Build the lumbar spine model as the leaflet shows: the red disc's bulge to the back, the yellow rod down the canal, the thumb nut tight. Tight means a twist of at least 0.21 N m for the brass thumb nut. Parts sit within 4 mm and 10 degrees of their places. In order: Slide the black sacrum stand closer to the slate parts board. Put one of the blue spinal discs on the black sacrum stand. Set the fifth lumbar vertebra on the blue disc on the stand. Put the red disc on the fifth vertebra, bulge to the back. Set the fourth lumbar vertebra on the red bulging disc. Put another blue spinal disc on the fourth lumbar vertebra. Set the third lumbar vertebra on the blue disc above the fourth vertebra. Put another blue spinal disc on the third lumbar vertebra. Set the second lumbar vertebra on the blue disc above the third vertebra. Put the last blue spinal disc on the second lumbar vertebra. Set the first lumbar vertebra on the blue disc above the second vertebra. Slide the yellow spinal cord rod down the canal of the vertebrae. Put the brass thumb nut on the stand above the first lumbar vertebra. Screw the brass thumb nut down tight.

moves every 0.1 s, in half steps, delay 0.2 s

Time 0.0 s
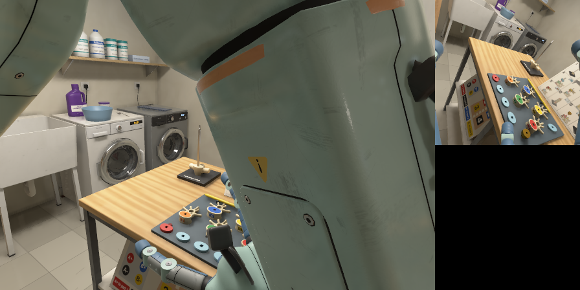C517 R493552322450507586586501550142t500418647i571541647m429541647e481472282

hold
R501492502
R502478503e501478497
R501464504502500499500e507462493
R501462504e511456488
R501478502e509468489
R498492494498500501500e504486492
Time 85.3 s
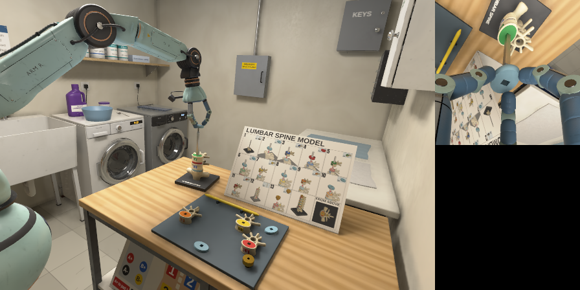C517 R480548487519598500541493591029t500476646i519512645m482511645e409474424

R500508500
R500510500
R500510500
R500512500
R500512500
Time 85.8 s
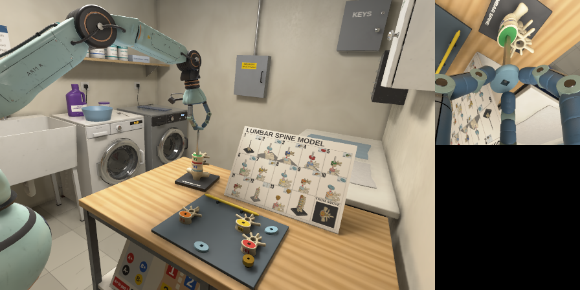C517 R480550487519598499541493591029t500476646i519512645m482511645e409474425

R500512500
R500510500
R500510500
R500510500
hold
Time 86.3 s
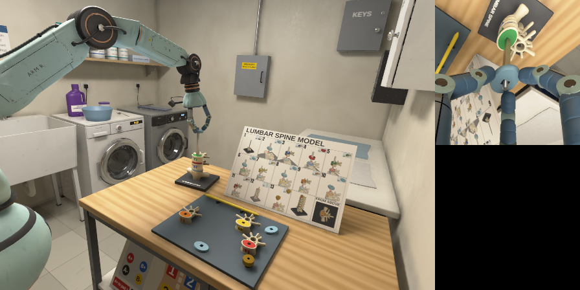C517 R480553487519598499541493591029t500476646i519512645m482511645e410475425

R500502500
Ri494491496
hold
hold
R500504500t500507498i496492497m502496498
R500508500t500506498i497494498m500497499
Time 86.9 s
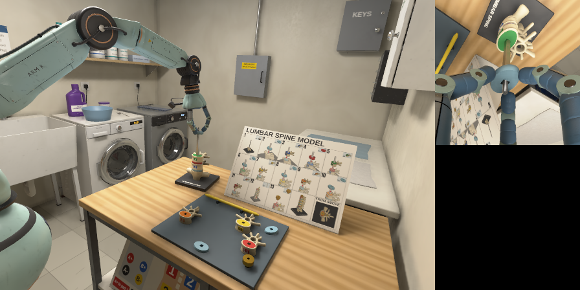C517 R480555487519598500541493591029t500476646i519511645m482511645e410475425

R501512502t500507498
R501510502
R500506500
R500502500
hold
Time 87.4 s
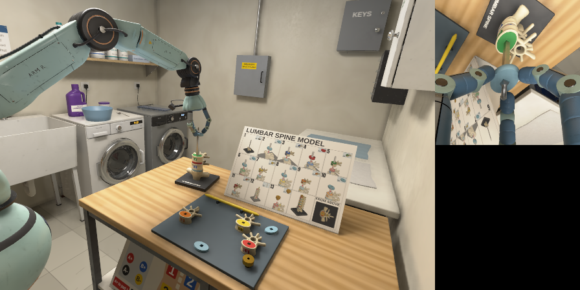C517 R480557488519598499541493591029t500475647i519511645m481510645e410476426

hold
Rt500501500i502501499m498501499
Rt500501500
Rt500501500i503501499m498502499
Rm497502500
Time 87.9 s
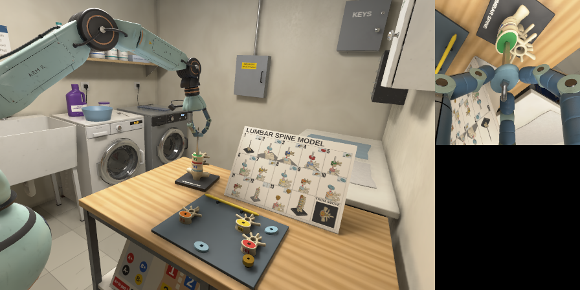C517 R480557488519598499541493591031t500475647i520512645m481511644e410476426

Ri504502500m496502500
Ri504503501m496502501
Ri505503501m496502501
Ri505503501m496502501
Rt500501499m496502500
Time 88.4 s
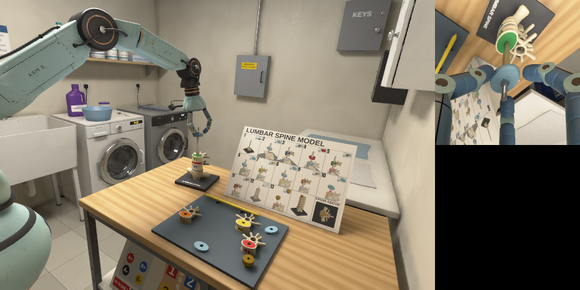C517 R480557488519598499541493591039t500474647i525514645m476513644e410476425

Ri504503500m496502500
Ri504502500m496502500
Rt500501500i504502500m496502500
R500502500503500501500i504502500m496503500
R500510500512498499500i504503500m496503500
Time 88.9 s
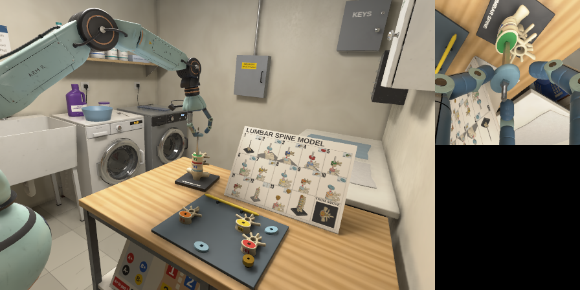C517 R480557488519598500541493591048t500474647i531518645m470516645e410476425

R501518497523498498500i504502500m496503500
R499524496532498497500m496502500
R499524496535496498500m496502500
R501526497537496497500
R502528499537496497500
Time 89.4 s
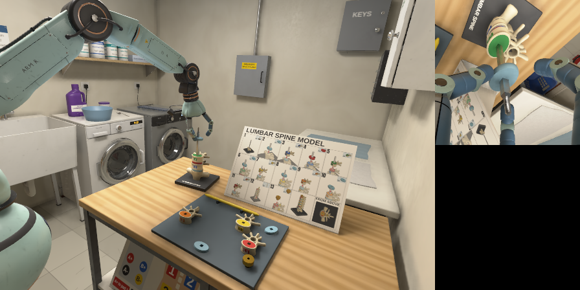C517 R480561488520596518539476589057t500474647i536520645m465520645e409470421

R501528497535496498500
R503532498532496497500
R504542502519498496500
R503550505
R502542506
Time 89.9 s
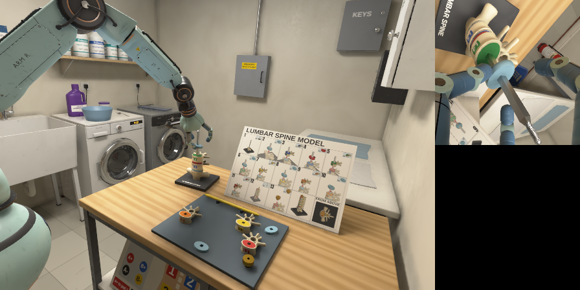C517 R480568487521586546535449579060t500472648i536521645m463521645e409465413

R502528506501500502500
R502514506
R502506506
hold
hold
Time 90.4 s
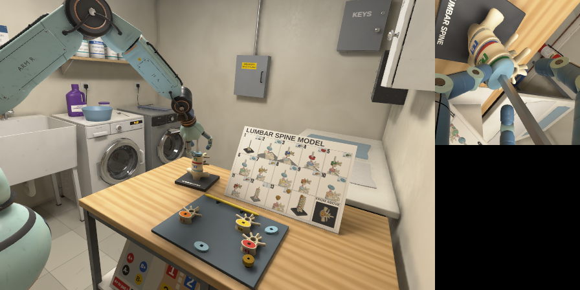C517 R480576487521586547535448578060t500472648i536521645m463521645e412469415

hold
R499502498
R498502497
R497500495
R494498492
R491496480
R489494466
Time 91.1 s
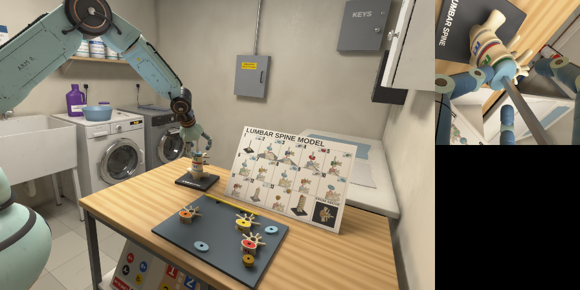C517 R480576486521585547535448578058t500474647i536521645m463521645e412468414

R497496443498502501500i501501501m500500501
R506502421
R522514409498502501500m500500501
R538524408497504502500
R547532409497506502500
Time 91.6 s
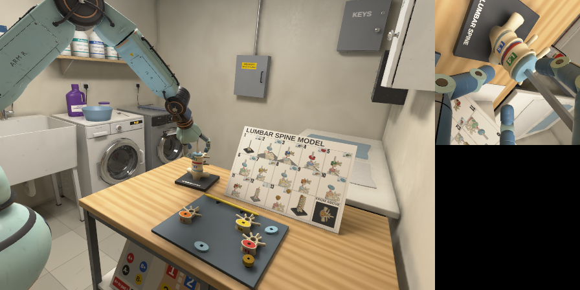C517 R479575474522586547536448578058t500475647i537521646m462521646e410463408

R549532413
R549528413497504499500
R549528413497506499500
R552528413498506501500
R552526413498506501500
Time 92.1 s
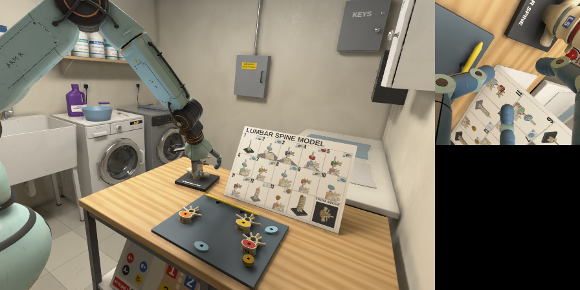C517 R491583449522587545539450577058t500475647i538522646m462521646e419466399

R552526413
R551526411497506499500
R551524411497506499500
R552522413499506498500
R551524411500506500500
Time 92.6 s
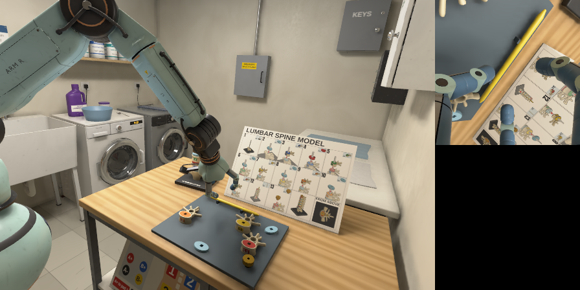C517 R505590424524587542544451576058t500475647i538522646m462521646e430472389

R547524416500506500500
R536518433
R526512453499504498500
R513506476
hold
